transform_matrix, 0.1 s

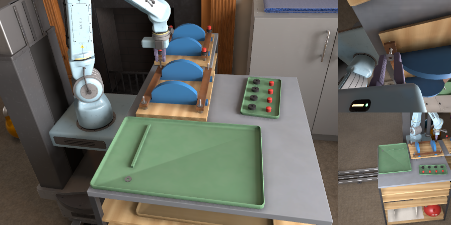R 323 183 83, -1 0 -100, 100 1 -1, 19. Base. Camera 638 -971 654, -21 79 -58, 98 21 -6
matrix: -0.011 1.000 -0.007 0.323 1.000 0.011 0.000 0.183 0.000 -0.007 -1.000 0.083; gripper: 0.019
base: 0.000 0.000 0.000

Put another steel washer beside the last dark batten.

matrix: -0.012 1.000 -0.007 0.323 1.000 0.012 0.001 0.182 0.001 -0.007 -1.000 0.080; gripper: 0.000
